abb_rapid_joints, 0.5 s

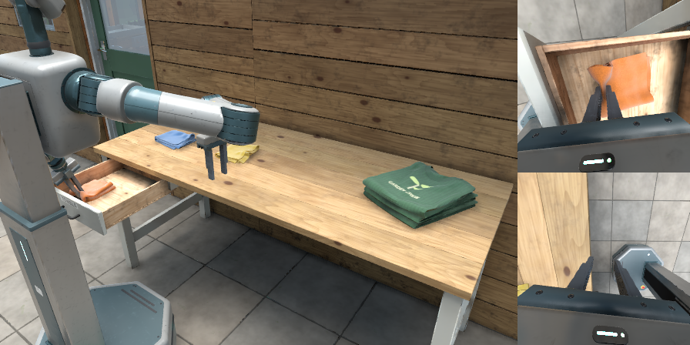R joints 70 75 -87 135 75 -83 -21, 393 -371 941, -1 0 -100, -99 14 1, 50. L joints -9 69 -66 132 -6 -61 -6, 221 348 700, 32 0 -95, 95 0 32, 12. Torso joints 786. Base. Camera -569 -1301 1648, 70 54 -47, 60 -80 -3
T_ROB_R: MoveAbsJ [69.8,75.2,-86.7,135.0,75.1,-82.5,-21.3], vmax, fine, tool0;
T_ROB_R: g_MoveTo 49.9;
T_ROB_L: MoveAbsJ [-8.9,68.7,-66.3,132.4,-6.0,-61.3,-5.5], vmax, fine, tool0;
T_ROB_L: g_MoveTo 11.8;
Set_torso [786.3];
Set_base [0.0,0.0,0.0];

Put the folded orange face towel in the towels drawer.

T_ROB_R: MoveAbsJ [69.8,75.2,-86.7,135.1,75.1,-82.5,-21.3], vmax, fine, tool0;
T_ROB_L: MoveAbsJ [-3.3,68.7,-66.9,132.5,9.9,-63.7,-12.6], vmax, fine, tool0;
T_ROB_L: g_MoveTo 33.9;
Set_base [0.1,0.0,0.0];
